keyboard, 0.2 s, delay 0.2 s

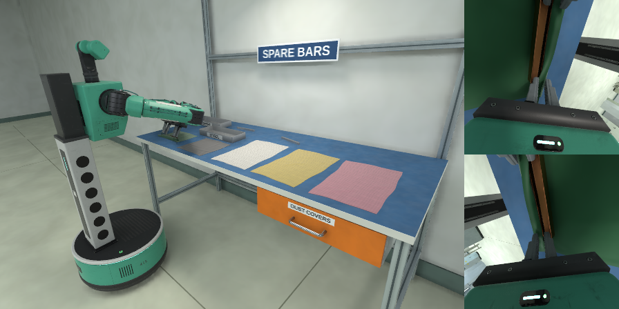R -428 495 1725, -37 85 -38, 60 53 60, 12. L -526 494 1818, -37 84 -39, -60 -54 -60, 14. Base. Camera 1332, -2 36 93, 100 5 0

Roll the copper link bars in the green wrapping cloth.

R> r2 w1 z2 L> d1 r2 x2
